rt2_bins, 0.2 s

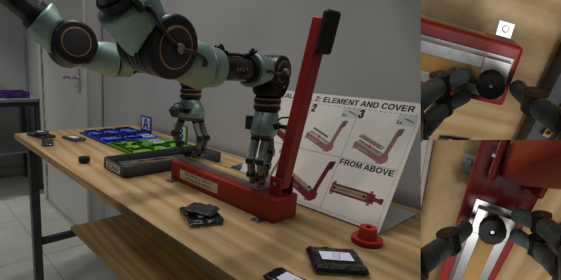R 620 -145 86, 0 1 -100, -92 -40 0, 37, tips 0 -27 145, 12 28 146, -12 27 147. L 621 134 86, 0 0 -100, -21 98 0, 38, tips 0 27 145, 12 -28 147, -12 -27 146. Base. Camera -8 -686 324, 64 74 -19, 76 -65 4

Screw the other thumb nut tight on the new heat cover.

0 128 128 128 128 128 128 182 128 128 128 128 128 128 128 128 128 128 128 128 128 128 128 182 128 128 128 128 129 128 128 129 128 128 128 128
